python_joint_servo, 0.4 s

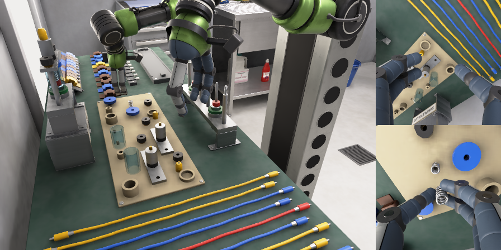R joints -12 12 71 -35 -104 -62, 504 -194 73, 0 0 -100, 32 95 0, 5, tips 0 -11 145, 12 11 146, -12 11 146. L joints 5 -10 125 -21 -81 -149, 437 290 244, 0 0 -100, 78 63 0, 44, tips 0 31 146, 12 -31 147, -12 -30 147. Torso joints 813. Base. Camera 605 718 478, -30 -79 -53, -93 36 -2
right.servo_j([-0.209, 0.218, 1.245, -0.610, -1.815, -1.084])
right.gripper.move(0.005)
right.move_thumb(0.000, -0.011, 0.145)
right.move_index(0.012, 0.011, 0.146)
right.move_middle(-0.012, 0.011, 0.146)
left.servo_j([0.084, -0.167, 2.186, -0.372, -1.421, -2.602])
left.gripper.move(0.044)
left.move_thumb(0.000, 0.031, 0.146)
left.move_index(0.012, -0.031, 0.147)
left.move_middle(-0.012, -0.030, 0.147)
torso.move(0.813)
base.move(0.000, 0.000, 0.000)

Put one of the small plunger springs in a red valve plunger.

right.servo_j([-0.330, 0.083, 1.646, -0.702, -1.891, -1.432])
right.gripper.move(0.000)
right.move_thumb(0.000, -0.005, 0.142)
right.move_index(0.012, 0.006, 0.145)
right.move_middle(-0.012, 0.007, 0.145)
left.servo_j([0.083, -0.166, 2.184, -0.373, -1.420, -2.601])
